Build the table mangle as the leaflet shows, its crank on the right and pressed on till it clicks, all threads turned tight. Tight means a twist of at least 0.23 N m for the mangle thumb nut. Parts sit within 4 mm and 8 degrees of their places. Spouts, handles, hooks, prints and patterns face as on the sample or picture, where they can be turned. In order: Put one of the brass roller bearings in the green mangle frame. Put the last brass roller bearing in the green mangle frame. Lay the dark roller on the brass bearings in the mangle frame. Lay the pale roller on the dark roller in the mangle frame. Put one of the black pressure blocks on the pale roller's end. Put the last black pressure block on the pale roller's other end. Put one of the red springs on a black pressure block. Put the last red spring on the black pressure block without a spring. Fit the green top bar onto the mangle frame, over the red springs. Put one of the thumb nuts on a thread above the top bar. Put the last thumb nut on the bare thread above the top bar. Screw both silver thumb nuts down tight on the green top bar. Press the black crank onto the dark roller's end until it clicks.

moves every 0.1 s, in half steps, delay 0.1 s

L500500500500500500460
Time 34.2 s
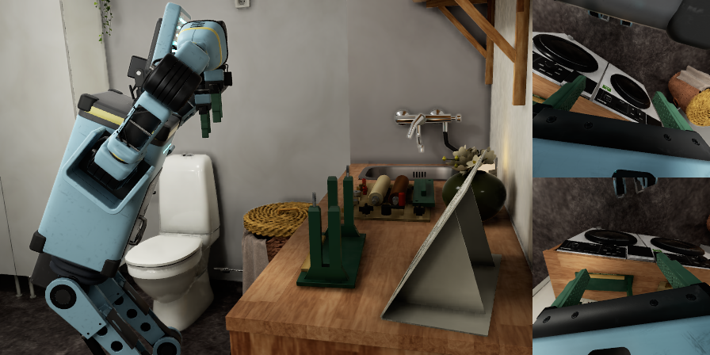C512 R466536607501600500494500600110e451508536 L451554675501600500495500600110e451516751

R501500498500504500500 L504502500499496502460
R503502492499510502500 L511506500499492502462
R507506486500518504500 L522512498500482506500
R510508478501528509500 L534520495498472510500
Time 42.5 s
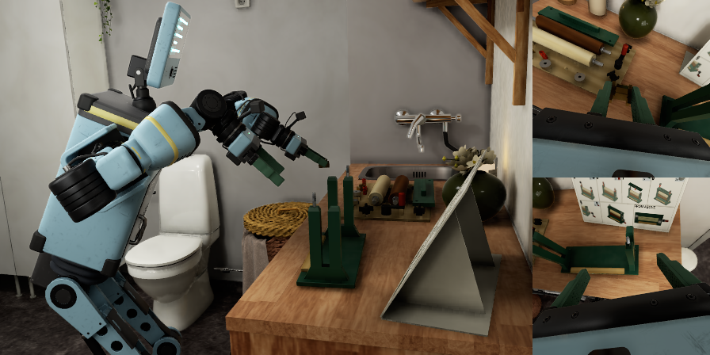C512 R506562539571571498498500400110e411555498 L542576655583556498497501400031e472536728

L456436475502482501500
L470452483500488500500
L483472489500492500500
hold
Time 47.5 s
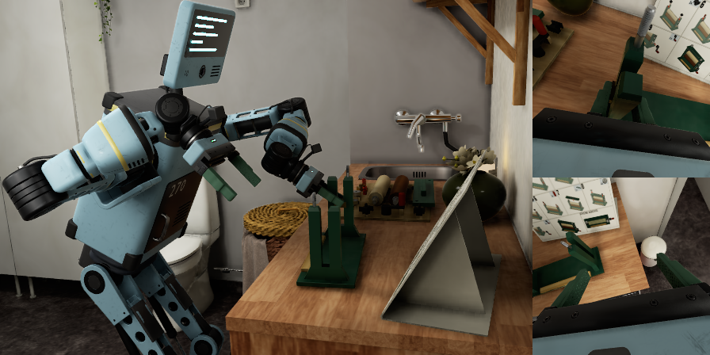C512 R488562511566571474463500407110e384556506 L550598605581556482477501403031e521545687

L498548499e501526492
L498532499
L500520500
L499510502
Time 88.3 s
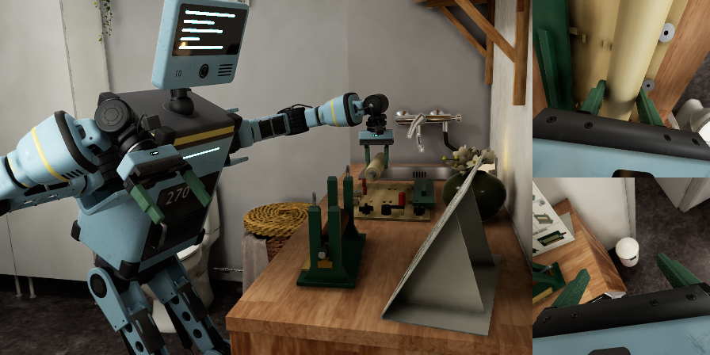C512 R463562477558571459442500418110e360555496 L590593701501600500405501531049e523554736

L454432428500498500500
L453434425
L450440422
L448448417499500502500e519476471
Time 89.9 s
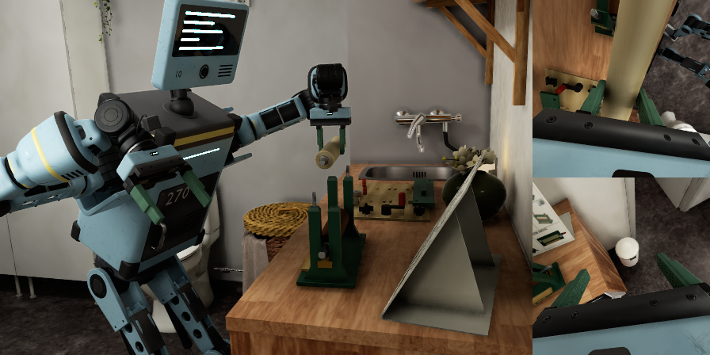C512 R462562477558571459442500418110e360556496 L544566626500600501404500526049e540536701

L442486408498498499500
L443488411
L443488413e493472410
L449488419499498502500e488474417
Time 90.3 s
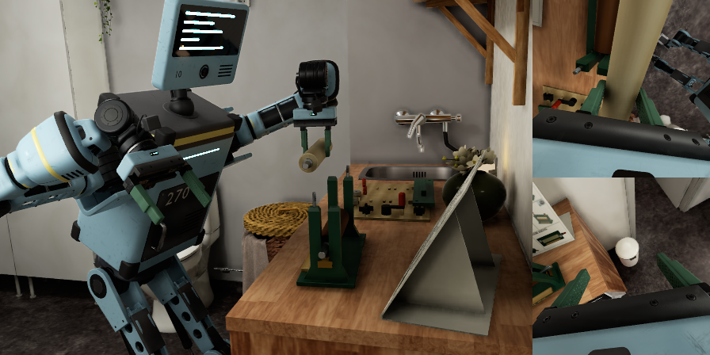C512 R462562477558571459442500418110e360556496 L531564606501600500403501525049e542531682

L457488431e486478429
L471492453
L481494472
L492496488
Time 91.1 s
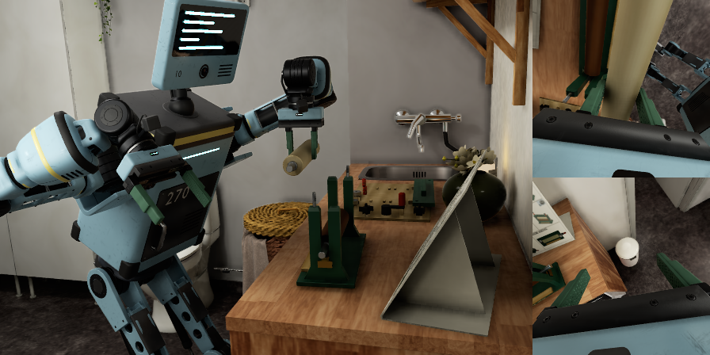C512 R462562477558571459442500418110e360555496 L522562592500600500403500525049e539526665

L525502462
L529502455
L533500452
L533500452
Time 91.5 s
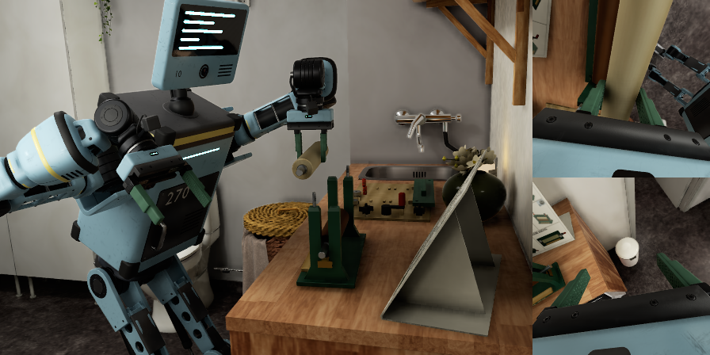C512 R462562477558571459442500418110e360555496 L528563583500600500403500525049e538527658

L530500454
L530502454
L532504454499500497500
L528508459
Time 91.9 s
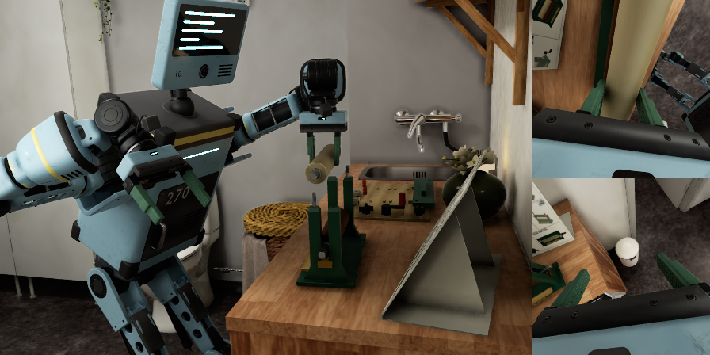C512 R462562477558571459442500418110e360555496 L535564573500600500403500525049e535528648

L516518474
L506530489
L501536498
L499536502
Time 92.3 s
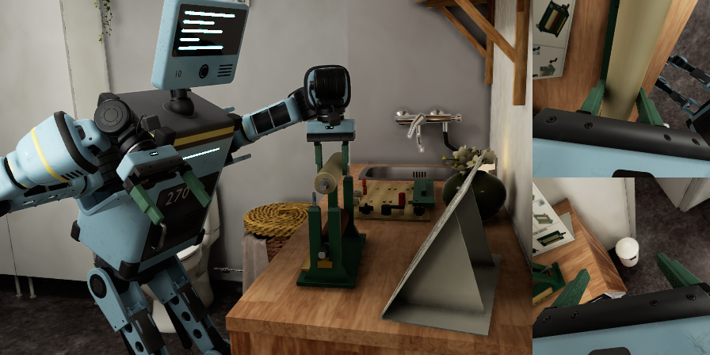C512 R462562477558571459442500418110e360555496 L538570568501600500403501525049e534531643

L499536502
L499538502
L499536502
L497538501
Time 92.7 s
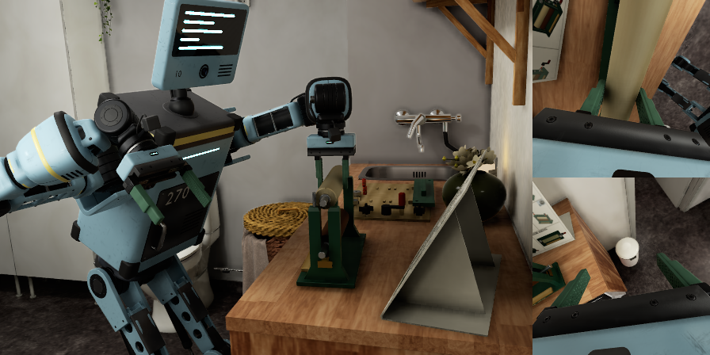C512 R462562477558571459442500418110e360555496 L539578568501600500403501525049e536535644

L500544500
L498550499e506520500
L499546502e506516502
L499536502e504514500
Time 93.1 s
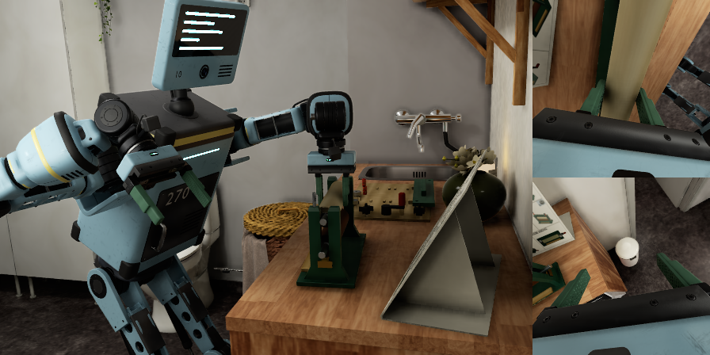C512 R462562477558571459442500418110e360556496 L538589568501600500403501525049e537540645

L500526500
L499518502
L499510502
hold
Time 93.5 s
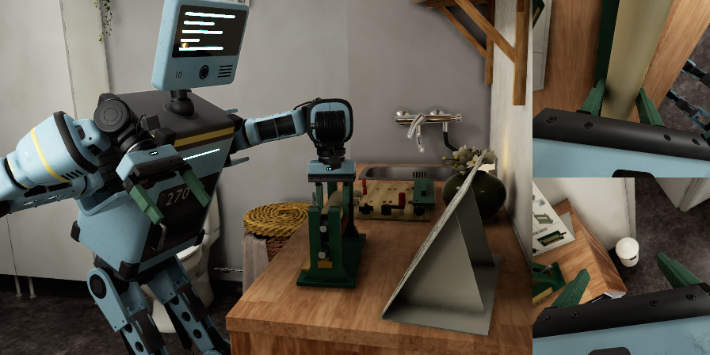C512 R462562477558571459442500418110e361556496 L538593568501600499403501525049e538543646

L499510502504500501500
hold
L500498500500500500500
hold
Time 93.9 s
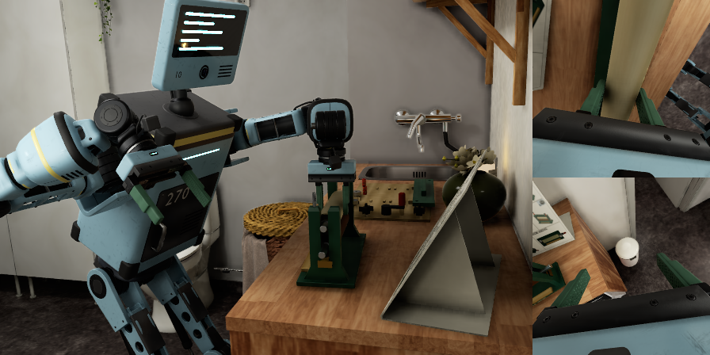C512 R462562477558571459442500418110e361556496 L539593568501600499403501525049e538543645

hold
hold
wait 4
L500498500500500500517
L500506500
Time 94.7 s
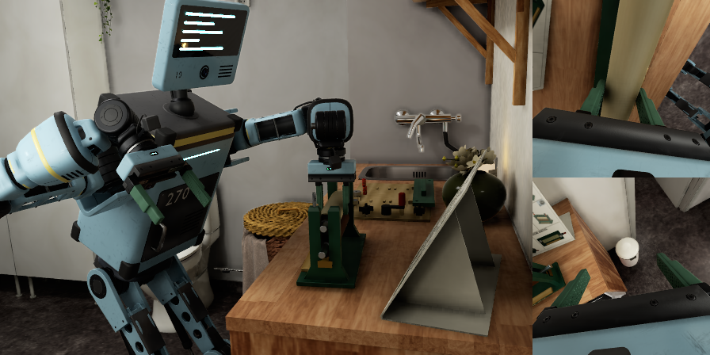C512 R462562477558571459442500418110e361556496 L539593568501600499403501525049e538543646

L500508500
L500494500
L500468500
L500436500
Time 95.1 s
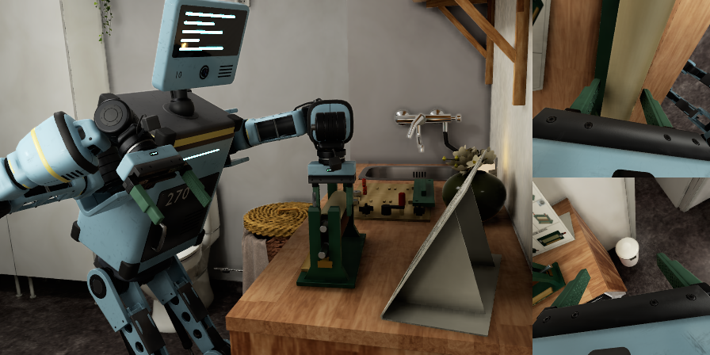C512 R462562477558571459442500418110e361556496 L539593568501600499403501525066e538543646

L500410500
L502398505
L507400515500496500496
L519420546500488500500
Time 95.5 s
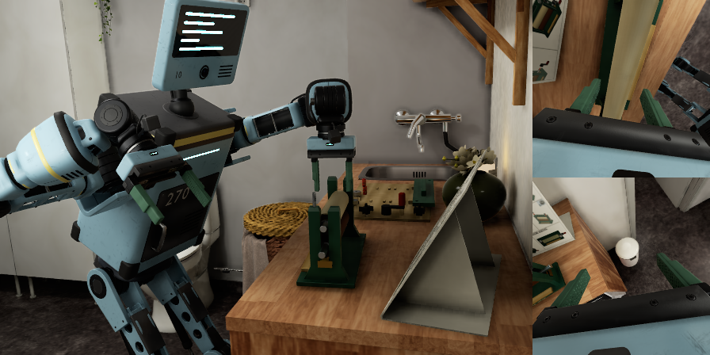C512 R462562477558571459442500418110e361556496 L539576568501600498403501525066e536535645

L532448576502480501500
L538474593502474501500
L540492598500472500500
L539514597500470500500e521504598
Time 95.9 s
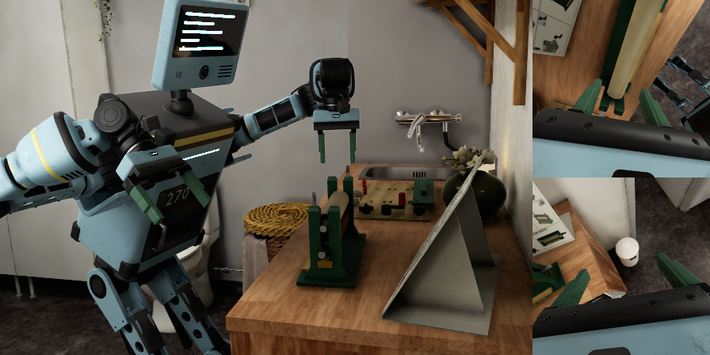C512 R462562477558571459442500418110e361556496 L544563583501600499401501511062e538529657

L537530595502470501500
L536542592502472501500
L536552588502474501500
L534556587502474501500
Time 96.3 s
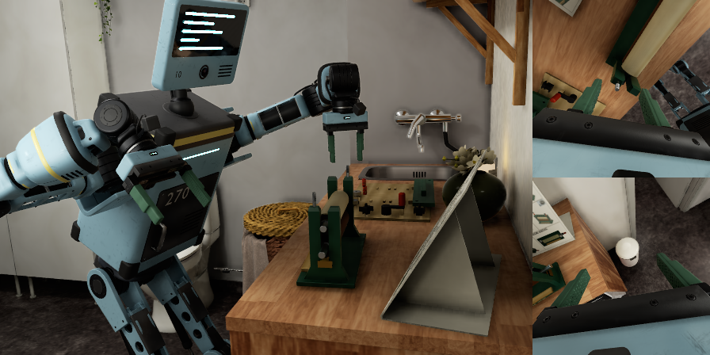C512 R462562477558571459442500418110e360556496 L553569604501600499401501489062e542532678

L534556587500474500500
L534556587500474500500
L535556585502472501500
L533554585502472501500e483524575
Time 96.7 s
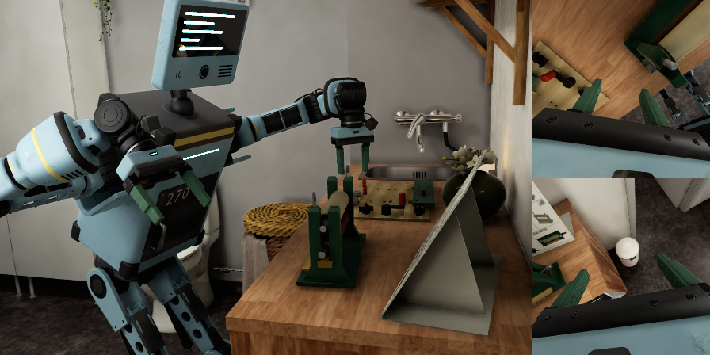C512 R462562477558571459442500418110e360556496 L560581623501600499405501470062e543540697

L533554585500474500500
L535554585500474500500
L535554585500474500500
L532548576500476500500
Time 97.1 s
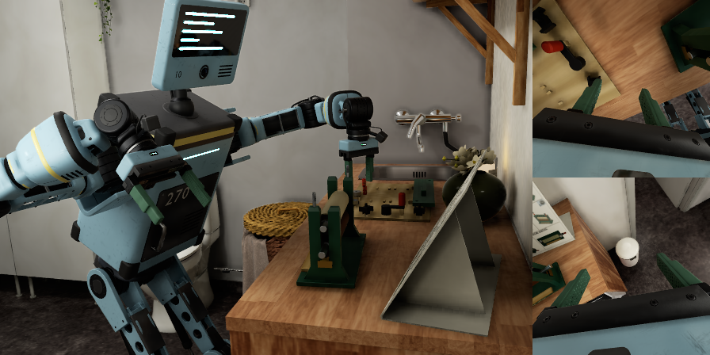C512 R462562477558571459442500418110e360556496 L567593642501600500413500450062e538547713

L527542565500480500500
L517530545500486500500
L511518528500490500500
L504508512
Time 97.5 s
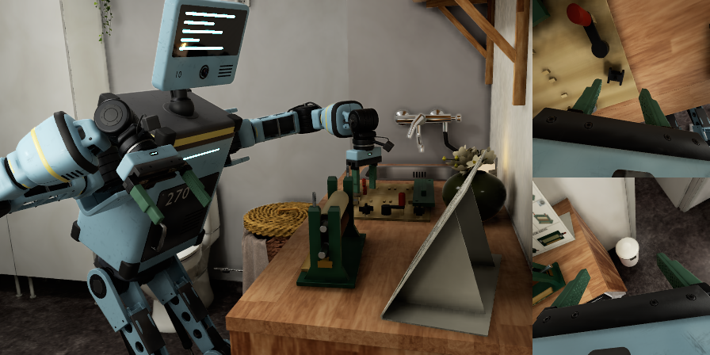C512 R462562477558571459442500418110e360556496 L573602656500600499422500438062e534552722

hold
L500500500
hold
L500502500500500500486
L502510501
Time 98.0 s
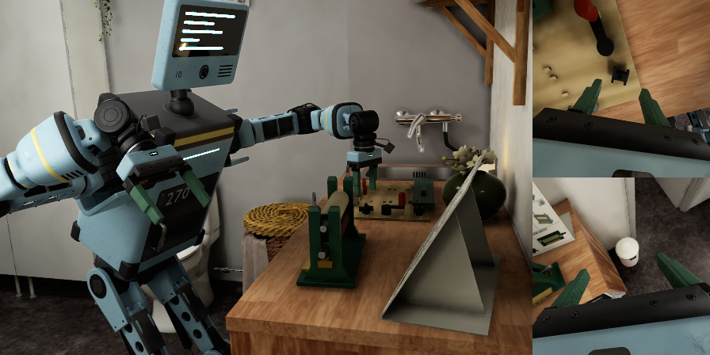C512 R462562477558571459442500418110e360556496 L574603658500600500423500436062e533552723

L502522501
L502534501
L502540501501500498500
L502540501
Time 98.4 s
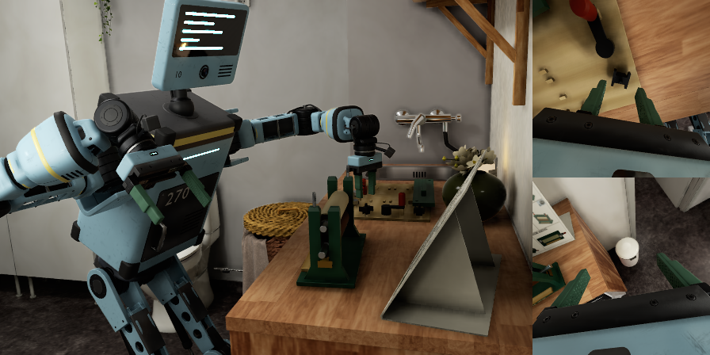C512 R462562477558571459442500418110e360556496 L574608658500600500423500436048e533554723

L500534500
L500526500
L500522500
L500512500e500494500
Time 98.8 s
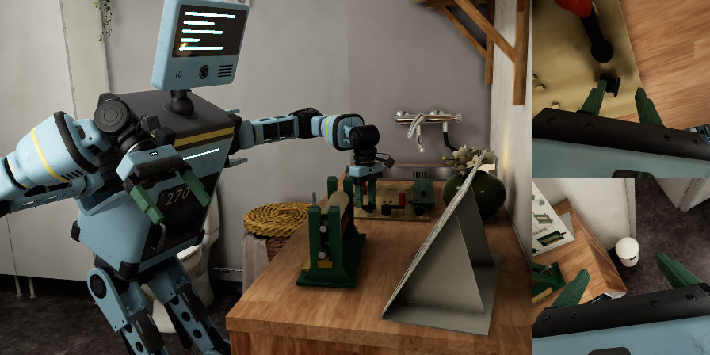C512 R462562477558571459442500418110e360556496 L574615658501600500423501436048e534556723

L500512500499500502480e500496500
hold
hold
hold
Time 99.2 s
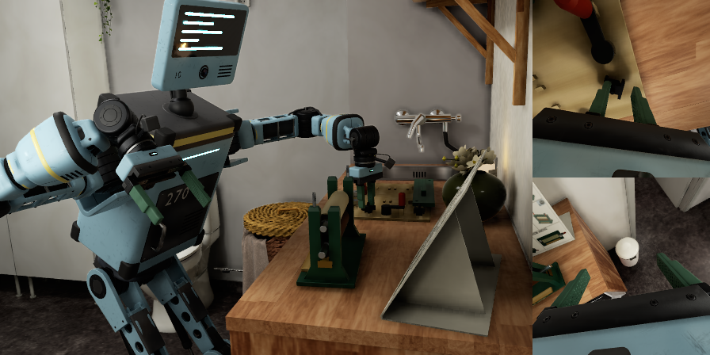C512 R462562477558571459442500418110e361556496 L575615658502600500423502436028e534555723

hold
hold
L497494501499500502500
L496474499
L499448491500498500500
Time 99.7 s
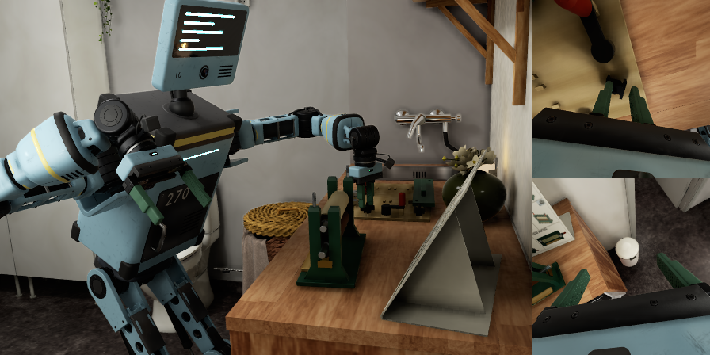C512 R462562477558571459442500418110e361556496 L574614658501600501423502436028e534555723

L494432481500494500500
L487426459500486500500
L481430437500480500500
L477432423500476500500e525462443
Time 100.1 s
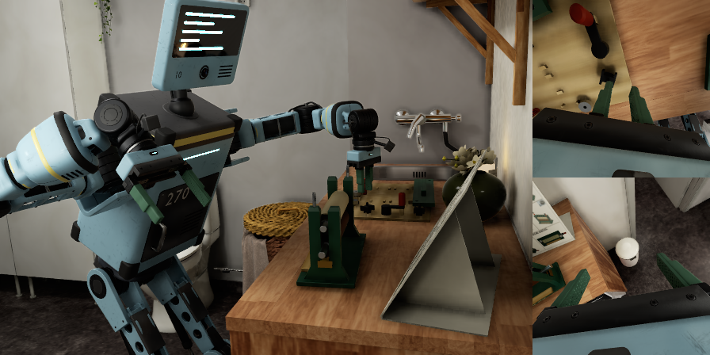C512 R462562477558571459442500418110e361556496 L572600651502600500428502431028e535551720

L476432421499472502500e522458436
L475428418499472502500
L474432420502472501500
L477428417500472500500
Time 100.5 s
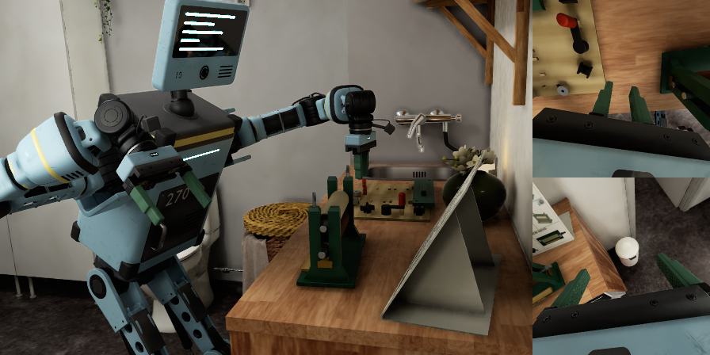C512 R462562477558571459442500418110e361556496 L567584634501600501444501417028e540543707

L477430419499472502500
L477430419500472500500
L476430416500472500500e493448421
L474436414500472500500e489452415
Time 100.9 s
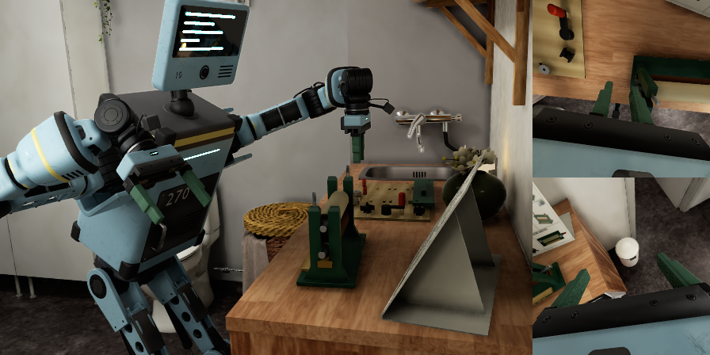C512 R462562477558571459442500418110e361556496 L562569616501600501463501407028e542534690

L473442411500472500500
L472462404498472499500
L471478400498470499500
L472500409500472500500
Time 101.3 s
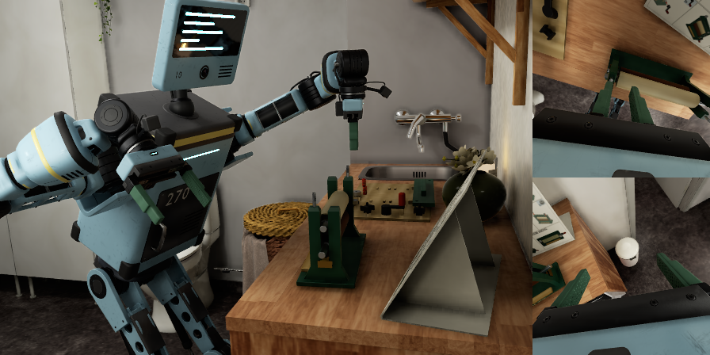C512 R462562477558571459442500418110e361556496 L556558595501600500484500401028e539525670

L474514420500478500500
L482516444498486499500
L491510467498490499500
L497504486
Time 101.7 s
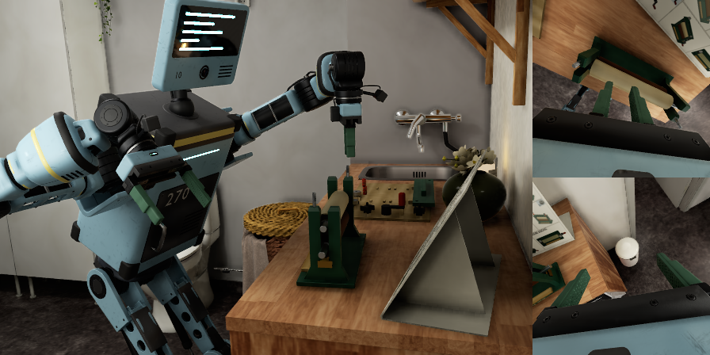C512 R462562477558571459442500418110e361556496 L551560580501600500499500400028e535524653

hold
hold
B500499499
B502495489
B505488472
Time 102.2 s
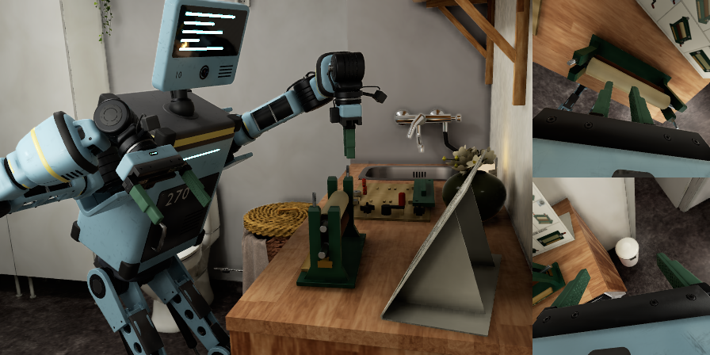C512 R462562477558571459442500418110e360556496 L550560578500600500500500400028e535525652

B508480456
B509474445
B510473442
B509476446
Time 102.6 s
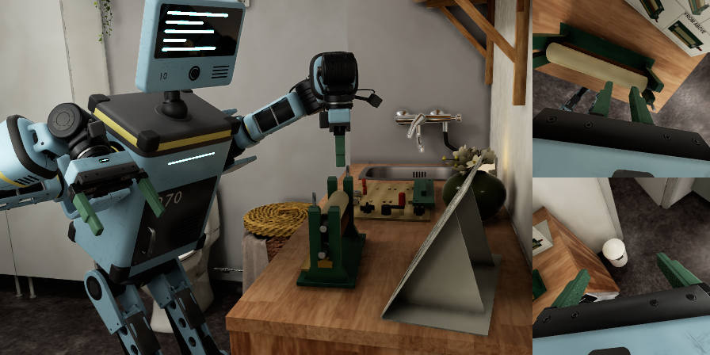C512 R438562462551571451431500427110e343556496 L540560551500600500486500401028e535525630

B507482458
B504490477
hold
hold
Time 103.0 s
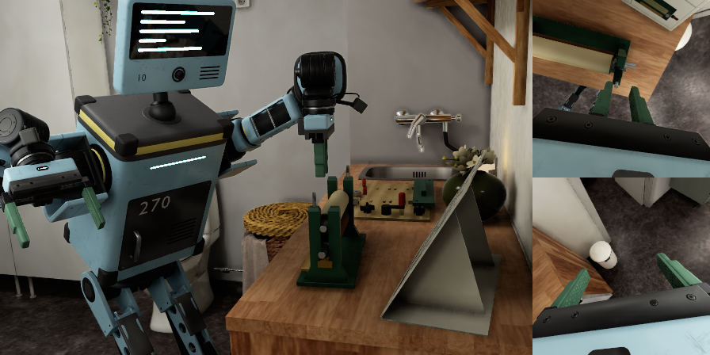C512 R418562453546571446424500435110e324556498 L528560531501600500475500403028e531525606

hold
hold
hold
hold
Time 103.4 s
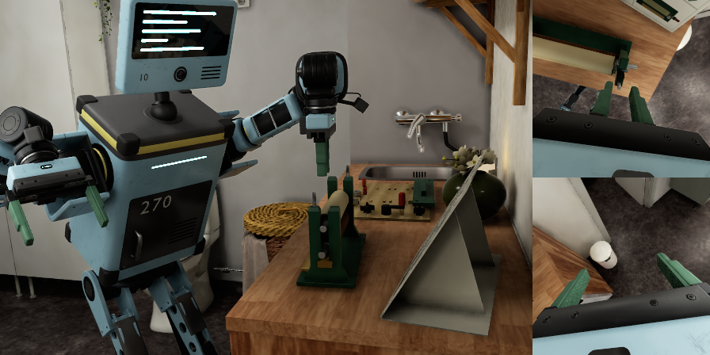C512 R419562455546571446424500435110e325556498 L529560532501600500476500403028e532525607

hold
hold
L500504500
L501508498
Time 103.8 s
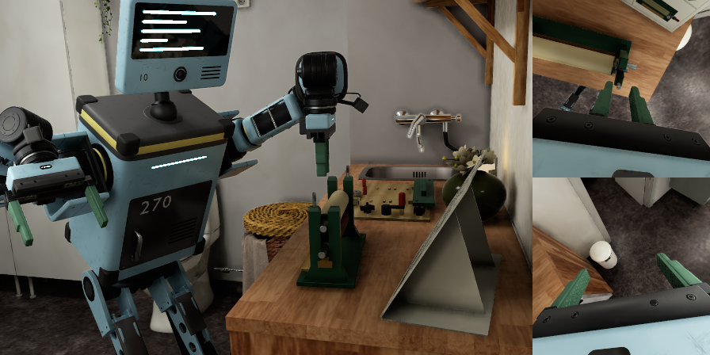C512 R419562454546571446424500435110e325556498 L529560532501600500476500403028e532525606

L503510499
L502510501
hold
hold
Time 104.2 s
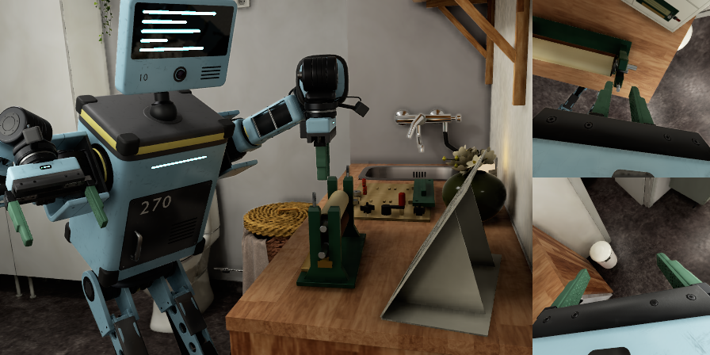C512 R419562454546571446424500435110e325556498 L530562532500600500476500403028e532526606

hold
L510504512501496498534
L522510527499490497500
L539518551500480496500
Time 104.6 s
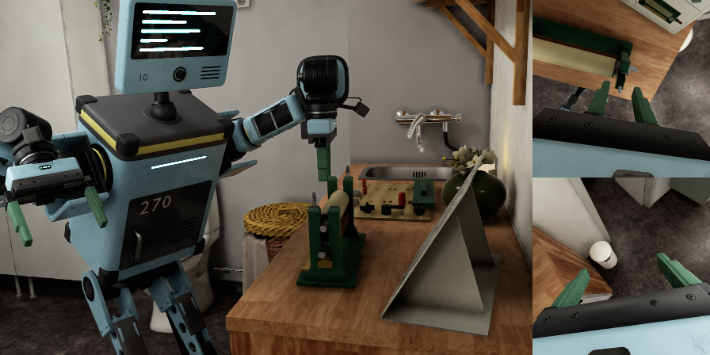C512 R419562454546571446424500435110e325556498 L531563534501600500478500402044e533526608

L553524571500474496500
L560528580498470493500
L563530583498470493500
L561528582500470494500
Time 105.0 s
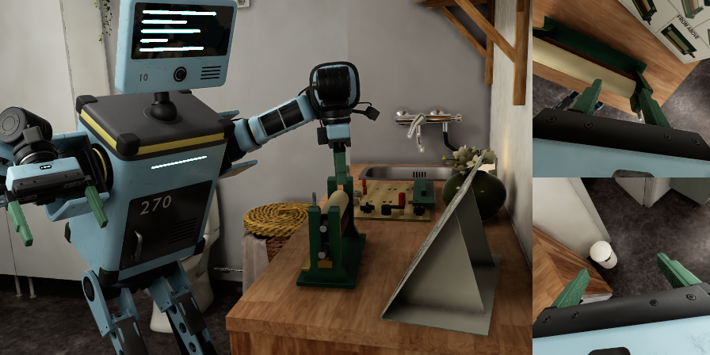C512 R419562454546571446424500435110e325556498 L542568549506600499498500400062e541528622

L563528583503468492500
L564530581503468492500e517512575
L563530583503470492500e513512573
L561528582503470492500e510514572
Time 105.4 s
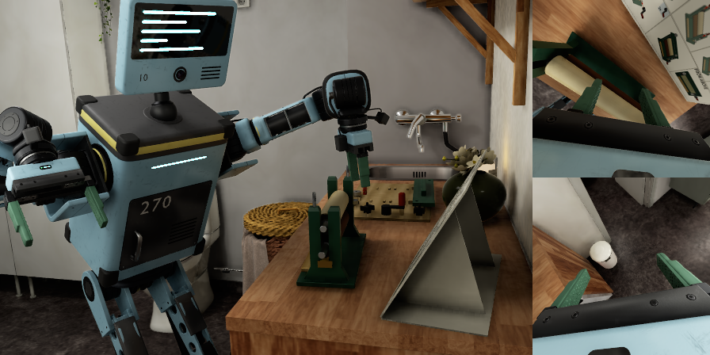C512 R419562454546571446424500435110e325556498 L556575567511599502522500402062e547531640

L561528582503470492500
L561530582502470494500
L563528583503468492500
L562530585505468493500
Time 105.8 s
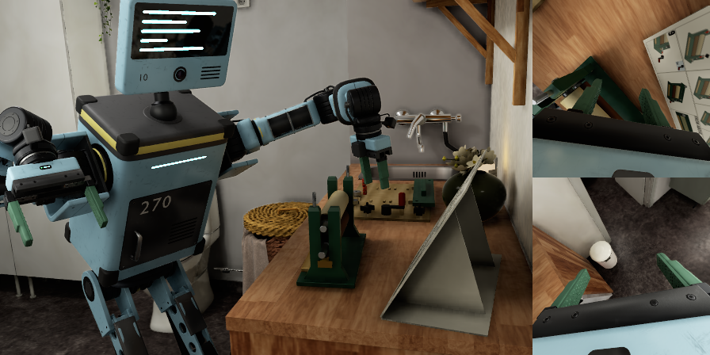C512 R419562454546571446424500435110e325556498 L570581585515599507543499410062e549535655

L562528585505470493500
L561528582505470493500
L562530585505468493500e494518545
L561528582505470493500e494516538
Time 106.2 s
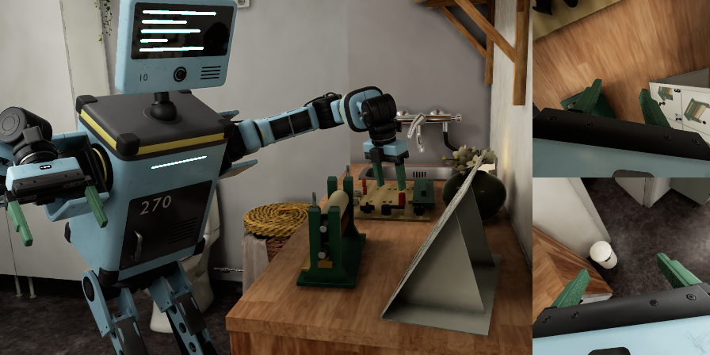C512 R419562454546571446424500435110e325556498 L583588604517597514563500423062e548541667

L561528582505470493500e493516536
L560528584506470496500
L560530584506468496500
L560528584507468494500
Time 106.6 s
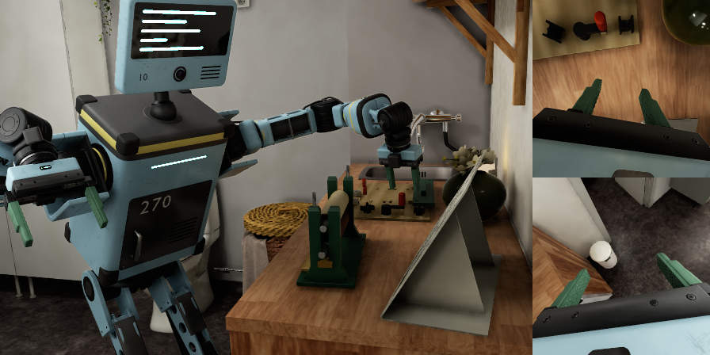C512 R419562454546571446424500435110e325556498 L597594623517596522580500440062e547545675

L559530584508470496500
L552526573506474496500
L545520562506478496500
L532514546503484497500
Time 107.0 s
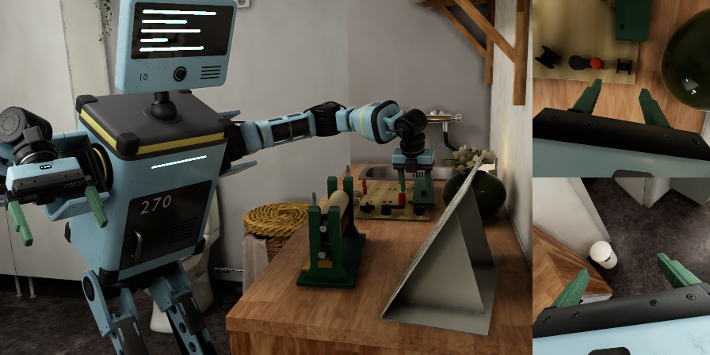C512 R419562454546571446424500435110e325556498 L609600640514595529591499459062e547548678

L520508527503490499500
L508504512
hold
hold
